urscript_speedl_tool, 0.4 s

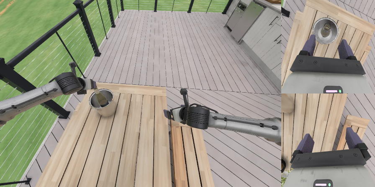R 183 511 252, -17 81 56, 96 0 29, 94. L -304 459 385, -8 79 61, 99 1 12, 68. Base. Head 4 54. Camera 1640, 0 81 58, 100 0 0

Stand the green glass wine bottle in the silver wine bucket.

speedl(in_tool([0.000, 0.000, 0.000, 0.00, 0.00, 0.00]), a=5) # right
rq_move(0) # right
speedl(in_tool([0.002, -0.001, -0.005, 0.00, 0.00, 0.00]), a=5) # left
rq_move(71) # left
set_base([0.000, 0.000, 0.000])
set_head([0.00, 0.00])
